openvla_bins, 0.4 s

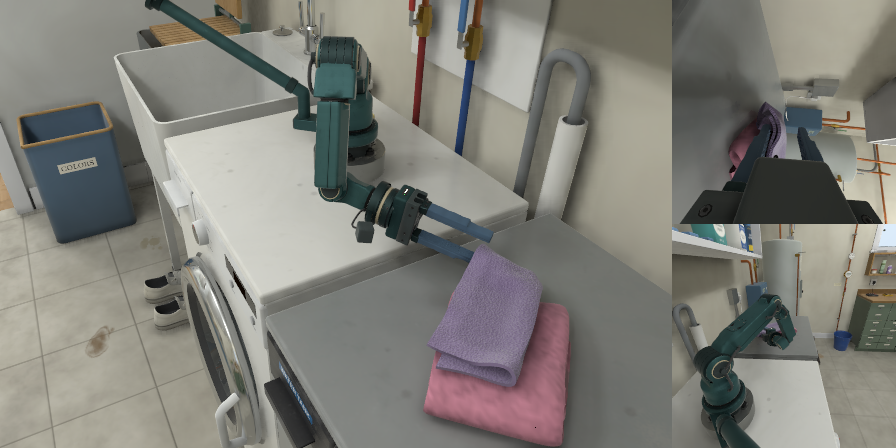R 210 33 827, 88 40 -26, 13 -73 -67, 39. Camera 595, 0 -81 -59

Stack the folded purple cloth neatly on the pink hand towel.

108 117 137 118 122 142 126
